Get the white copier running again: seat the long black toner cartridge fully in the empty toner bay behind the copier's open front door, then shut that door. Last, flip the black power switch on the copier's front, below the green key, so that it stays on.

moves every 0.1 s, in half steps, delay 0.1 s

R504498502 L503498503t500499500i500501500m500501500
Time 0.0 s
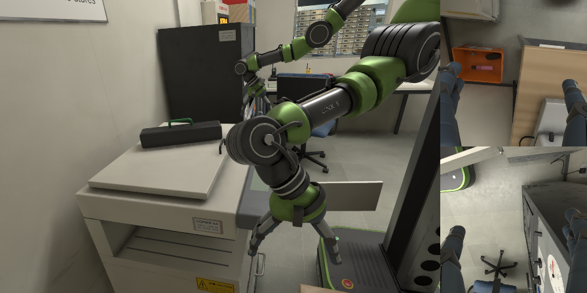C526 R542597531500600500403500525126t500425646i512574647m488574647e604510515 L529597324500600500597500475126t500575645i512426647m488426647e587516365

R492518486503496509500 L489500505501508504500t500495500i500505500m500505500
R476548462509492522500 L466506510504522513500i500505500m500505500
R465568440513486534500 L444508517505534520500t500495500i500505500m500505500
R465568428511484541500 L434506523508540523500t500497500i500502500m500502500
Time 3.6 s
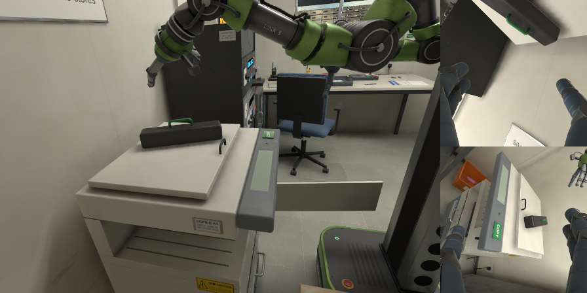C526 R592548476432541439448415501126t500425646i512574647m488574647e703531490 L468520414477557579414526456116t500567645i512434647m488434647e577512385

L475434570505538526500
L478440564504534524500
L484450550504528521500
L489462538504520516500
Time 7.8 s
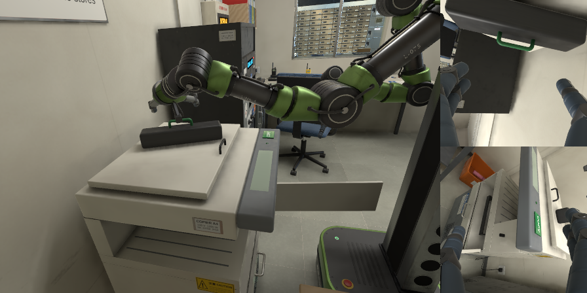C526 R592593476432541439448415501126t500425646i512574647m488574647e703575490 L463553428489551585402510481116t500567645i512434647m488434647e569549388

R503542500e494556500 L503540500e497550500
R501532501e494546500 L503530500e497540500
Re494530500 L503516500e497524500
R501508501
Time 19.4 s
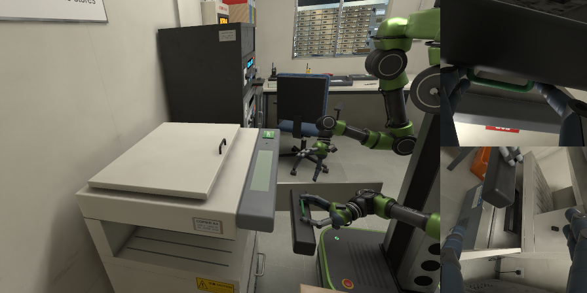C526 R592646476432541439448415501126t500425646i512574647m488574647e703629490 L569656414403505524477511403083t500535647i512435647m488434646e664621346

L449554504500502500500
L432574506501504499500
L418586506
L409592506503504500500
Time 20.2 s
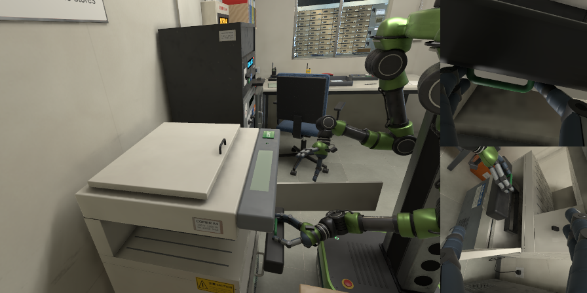C526 R592646476432541439448415501126t500425646i512574647m488574647e703629490 L541681416404504527474512404083t500534647i512435647m488434646e662633378

L371524514
L368510520
L368502523
L375498524
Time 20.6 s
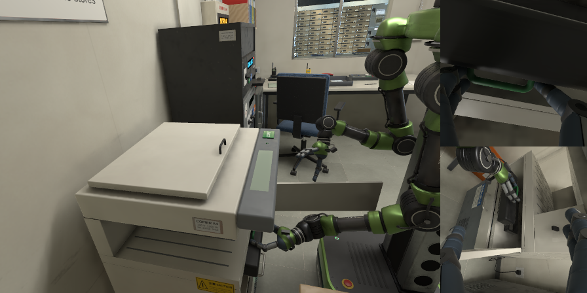C526 R592646476432541439448415501126t500425646i512574647m488574647e703629490 L519685419404505527473512404083t500534647i512435647m488434647e644636390

L385496526
L404496524499500499500
L426496520
L449496513
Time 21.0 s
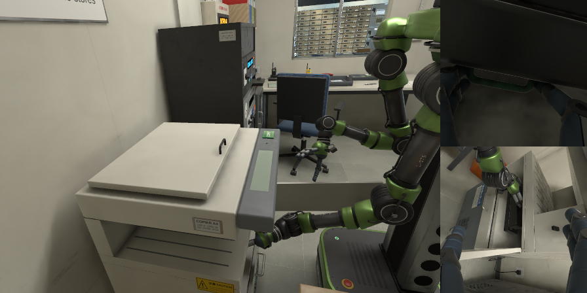C526 R592646476432541439448415501126t500425646i512574647m488574647e703629490 L501685423404505527473511404083t500534647i512435647m488434647e628635397

L466496507
L483498505499500501500
L494500505497500503500
L501504504496500501500
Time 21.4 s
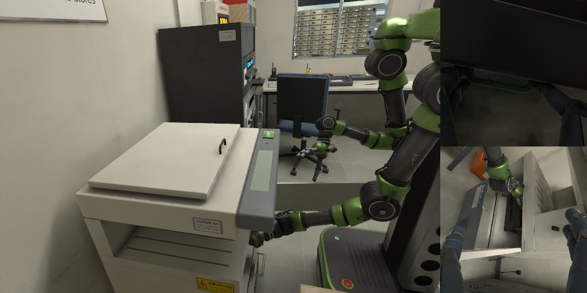C526 R592646476432541439448415501126t500425646i512574647m488574647e703629490 L497685424404505527473510404083t500534647i512435647m488434646e623634399

L504502504
L507500504
L508500503
L507504502
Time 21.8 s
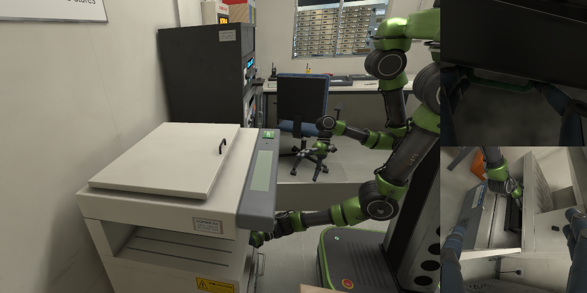C526 R592646476432541439448415501126t500425646i512574647m488574647e703629490 L497686425404506527473509404083t500534647i512435647m488434646e622634399

L506510500503500500500
L500514497504500499500
L497516497506500497500
L496510496
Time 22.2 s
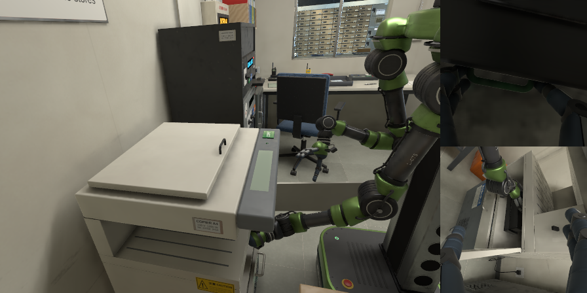C526 R592646476432541439448415501126t500425646i512574647m488574647e703629490 L497689425404506527473510404083t500534647i512435647m488434646e621633400

L499504499503500497500
hold
hold
hold
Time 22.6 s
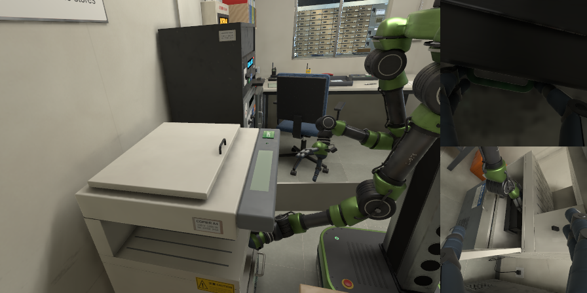C526 R592646476432541439448415501126t500425646i512574647m488574647e703629490 L497690425404507527474512404083t500534647i512435647m488434646e620633400

Rt500504500i500496500m500496500 L500504500
Rt500505500i500495500m500495500 L499510499500500497500
L497518500
Rt500504500i500496500m500496500 L497522500499500496500
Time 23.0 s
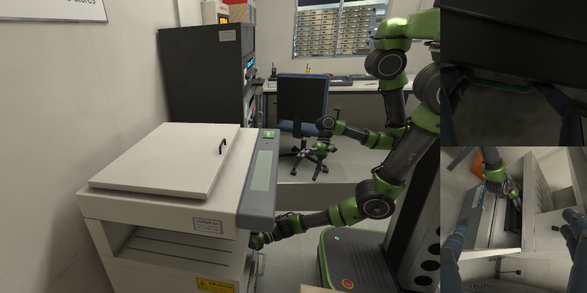C526 R592646476432541439448415501122t500430646i512569647m488569647e703629490 L497691425404508527474512404083t500534647i512435647m488434646e619633400

Rt500504500i500496500m500496500 L497524500499500496500
Rt500504500i500496500m500496500 L497520500499500496500
Rt500504500i500496500m500496500 L499512499
Rt500504500i500496500m500496500 L500504500
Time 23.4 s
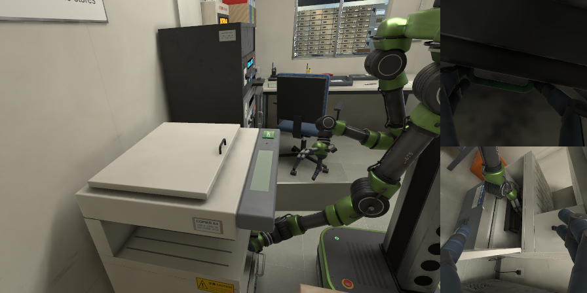C526 R592646476432541439448415501112t500434646i512564647m488564647e703629490 L496695425404510527474511404083t500534647i512435647m488434647e615632402

Rt500504500i500496500m500496500
Rt500504500i500496500m500496500
Rt500504500i500496500m500496500
Rt500504500i500496500m500496500
Rt500504500i500496500m500496500
Rt500504500i500496500m500496500
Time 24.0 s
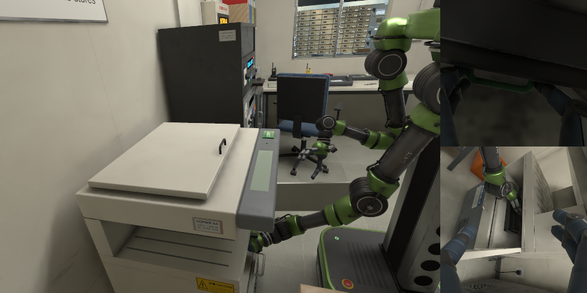C526 R592646476432541439448415501096t500443646i512556647m488556647e703629490 L496696425404510527474512404083t500534647i512435647m488434647e615632402

Rt500504500i500496500m500496500
Rt500504500i500496500m500496500
Rt500504500i500496500m500496500
Rt500504500i500496500m500496500
Rt500504500i500496500m500496500
Rt500504500i500496500m500496500
Rt500504500i500496500m500496500
Rt500504500i500496500m500496500
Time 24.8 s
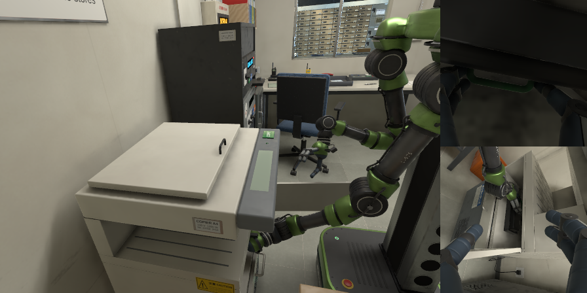C526 R592646476432541439448415501078t500452646i512547647m488547647e703629490 L496696425404510527474512404083t500534647i512435647m488434646e615632402

Rt500504500i500496500m500496500
Rt500504500i500495500m500495500
Rt500504500i500495500m500495500
Rt500504500i500495500m500495500
Rt500504500i500495500m500495500
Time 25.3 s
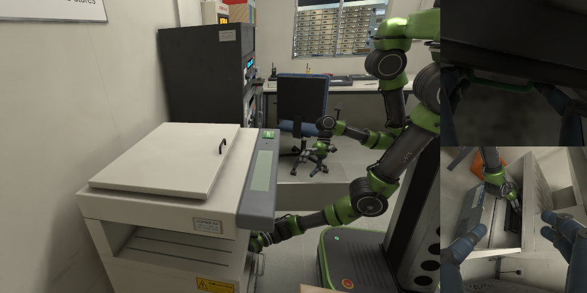C526 R592646476432541439448415501068t500456646i512542647m488542647e703629490 L496696425404510527474512404083t500534647i512435647m488434646e615632402

Rt500505500i500495500m500495500 Lt500483497i500526503
R501502504500502500500t500505500i500495500m500495500 Lt500492499i500511502
R501508510501506499500t500505500i500495500m500495500 Lt500501500i500499500
R502516523506512495500t500505500i500495500m500495500 Lt500502500i500498500m500498500
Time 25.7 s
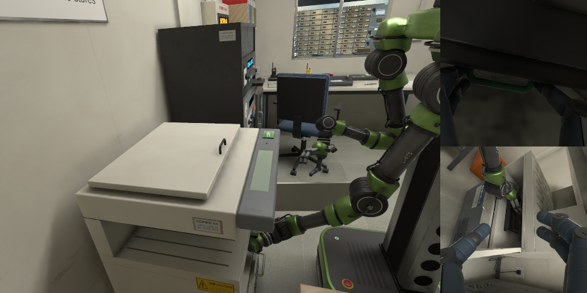C526 R592647476432541440448415501058t500462646i512537647m488537647e703629490 L496696425404510527474512404084t500535647i512434647m488434647e615632402

R503526538510518490500t500505500i500495500m500495500 Lt500503500i500498500m500496500
R501534554515526486500t500505500i500495500m500495500 L509500497t500504500i500497501m500495500
R502544567517532484500t500506500i500495500m500495500 L519498496t500514499i500495500m500493500
R501550571519536479500t500506500i500495500m500495500 L540498490t500527498i500495500m500495500
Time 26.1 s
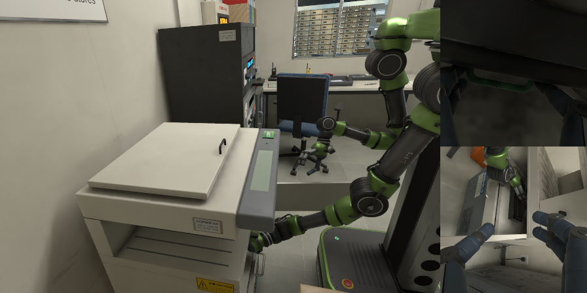C526 R592652484428549452442418503046t500468646i512531647m488531647e704628488 L497696424404511527474512404095t500541647i512429647m488428646e616632401

R501558568519538477500t500506500i500494500m500494500 L564494486t500526498
R501564562518538475500t500506500i500494500m500494500 L590492479t500518499
R501574559515536475500t500506500i500494500m500494500 L611486472t500509499
R504576548508532479500t500506500i500494500m500494500 L623480467500498500500
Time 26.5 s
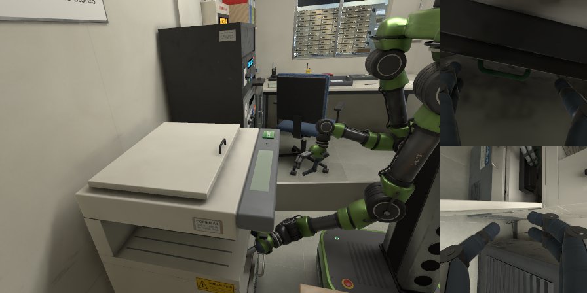C526 R592663496427563473433426508033t500475646i512525647m488525647e703629489 L510695421404511527474512404123t500566646i512426647m488425646e632635396

R509578533501526483500t500506500i500494500m500494500 L627472463t500501500i500502500m500503500
R513572505489516488500t500506500i500494500m500494500 L616462460499494499500i500504500m500505500
R516564479482508492500t500506500i500494500m500494500 L600452458497492497500i500505500m500506500
R515546467477502496500t500506500i500494500m500494500 L569438454496488493500i500506500m500506500
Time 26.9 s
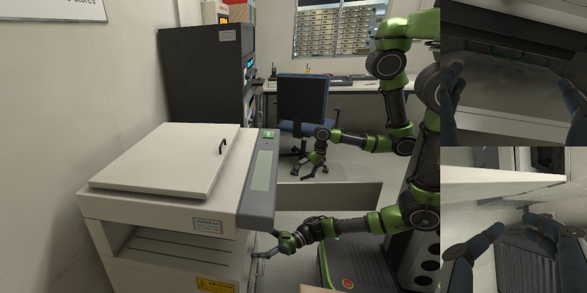C526 R594676499430568479428433519019t500482646i512518647m488518647e702629488 L530689415404513524477511403120t500567645i512430647m488430647e653635385

R512530466482500498500t500506500i500494500m500494500 L543428452493484490500
R509514478t500506500i500494500m500494500 L523412446492478486500
R505506487494500500500t500506500i500494500m500494500 L517400440491474484500
Rt500506500i500494500m500494500 L518392434489472483500
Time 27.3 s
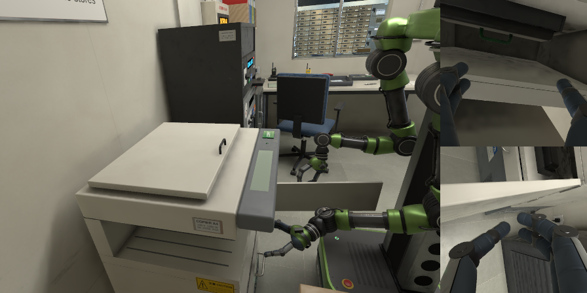C526 R595680494431567474428435524005t500489646i512511647m488511647e703628487 L536676406403521513489508401116t500567646i512434647m488434647e664632380

Rt500506500i500494500m500494500 L515388431489472483500
Rt500502499i500498499m500498499 L513394435491472484500
Rt500508496i500493497m500493497 L509406442492476486500
Rt500515492i500487494m500487494 L508428456495482489500
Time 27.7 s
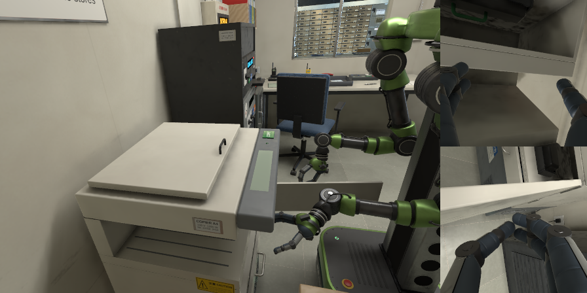C526 R595680494431567473428435525000t500494645i512506646m488506646e703628487 L538658394405531496505503400116t500567646i512434647m488435647e669631379

Rt500522488i500482492m500482492 L505448468495486491500
Rt500516491i500487494m500487494 L505470482
Rt500509496i500493497m500493497
Rt500502499i500499499m500499499
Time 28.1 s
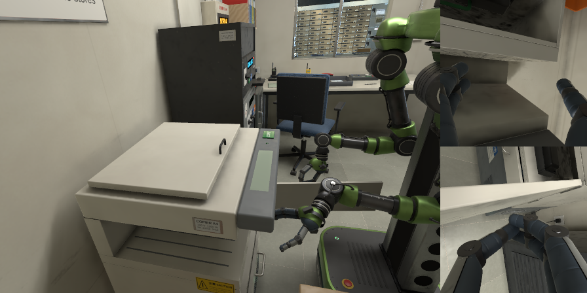C526 R595680494431567473428435525000t500499643i512503645m488503645e703628487 L539652390407534490511501401116t500567646i512434647m488435647e669631380

Rt500498501i500501501m500501501
Ri500501500m500501500
hold
hold
hold
R500500500
R499500499i500499500m500499500
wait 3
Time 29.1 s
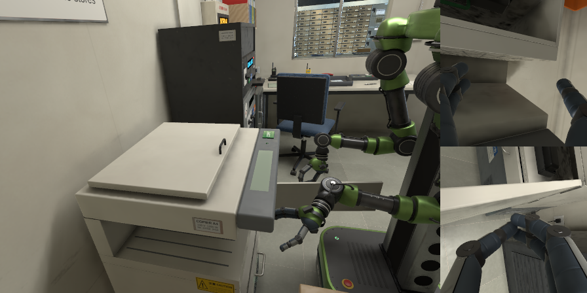C526 R595680494431567473428435525000t500496644i512505646m488505646e703628488 L539652390407534490511501401116t500567646i512434647m488435647e669631380

R499500493 Lt500495500i500504500m500505500
R501500483t500501500
R498500466i500498500m500498500 Lt500495500i500504500m500505500
R497498450499498501500 Lt500495500i500504500m500505500
R495498439i500498499m500498499 Lt500495500i500504500m500505500
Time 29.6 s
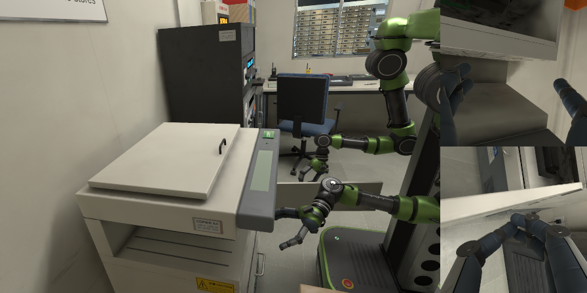C526 R595680491431567473428435525000t500496645i512505646m488505646e705628491 L539652390407534490511501401106t500562646i512438647m488440647e669631380

R494498429497498503500i500499499 Lt500495500i500504500m500505500
R487500422m500499499 Lt500495500i500504500m500505500
R480500412496500504500t500502499i500498499 Lt500495500i500504500m500505500
R468500404497500506500m500498499 Lt500495500i500504500m500505500
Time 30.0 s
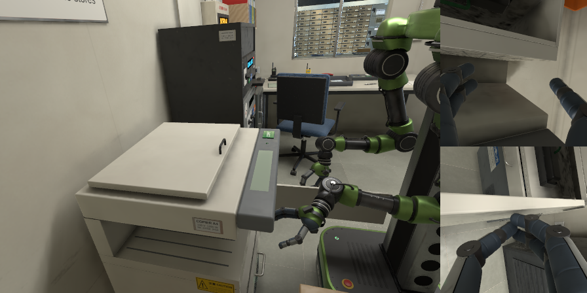C526 R593680479430566473429435525000t500496645i512505646m488504646e705628500 L539652390407534490511501401095t500556646i512443647m488445647e669631380

R458500397496500507500 Lt500495500i500504500m500505500
R445500398497500508500 Lt500495500i500504500m500505500
R438500402497502508500 Lt500495500i500504500m500505500
R428500409497502508500 Lt500495500i500504500m500505500
